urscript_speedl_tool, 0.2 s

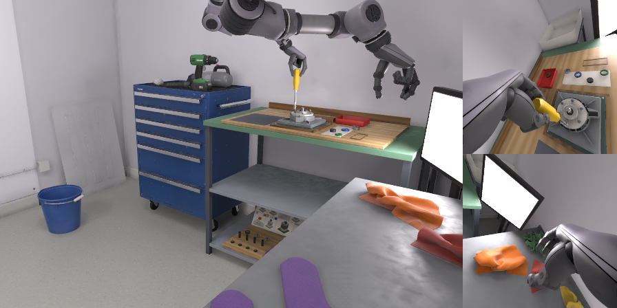R 443 123 1010, 0 100 0, 100 0 -2, 53, tips 15 13 124, 24 81 125, 5 81 126, -11 40 66, -27 38 59. L 329 133 1850, 1 100 -2, -99 1 -15, 21, tips 15 -25 124, 22 -61 125, 5 -61 124, -12 -43 55, -28 -40 51. Base. Camera 1243, 0 29 96, 100 -1 0

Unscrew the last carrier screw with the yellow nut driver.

speedl(in_tool([0.000, 0.000, 0.000, 0.00, 0.00, 0.00]), a=5) # right
rq_move(114) # right
set_thumb([0.000, 0.000, 0.000]) # right
set_index([0.000, 0.000, 0.000]) # right
set_middle([0.000, 0.000, 0.000]) # right
set_ring([0.000, 0.000, 0.000]) # right
set_little([0.000, 0.000, 0.000]) # right
speedl(in_tool([0.002, 0.001, 0.001, -0.07, -0.01, 1.78]), a=5) # left
rq_move(239) # left
set_thumb([0.000, 0.000, 0.000]) # left
set_index([0.000, -0.006, -0.001]) # left
set_middle([0.000, 0.000, 0.000]) # left
set_ring([0.000, 0.000, 0.000]) # left
set_little([0.000, 0.000, 0.000]) # left
set_base([0.000, 0.000, 0.00])
